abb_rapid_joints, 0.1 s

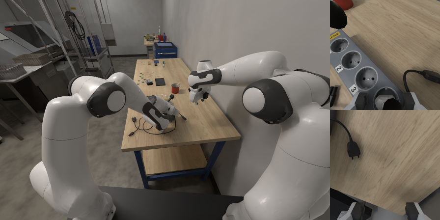R joints 20 18 -5 101 -1 66 -27, 662 -202 162, -7 -6 -100, 68 -73 0, 58. L joints 23 29 5 121 -9 -16 3, 662 14 72, 59 -39 -70, -56 -83 -1, 50. Camera -79 6 666, 78 5 -63, 7 -100 0
T_ROB_R: MoveAbsJ [19.8,17.9,-5.0,101.1,-0.7,65.7,-27.5], vmax, fine, tool0;
T_ROB_R: g_MoveTo 58.2;
T_ROB_L: MoveAbsJ [22.9,29.3,5.2,121.4,-9.4,-16.0,2.5], vmax, fine, tool0;
T_ROB_L: g_MoveTo 49.6;

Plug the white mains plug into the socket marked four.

T_ROB_L: MoveAbsJ [23.0,29.4,5.1,121.4,-9.4,-15.9,2.5], vmax, fine, tool0;
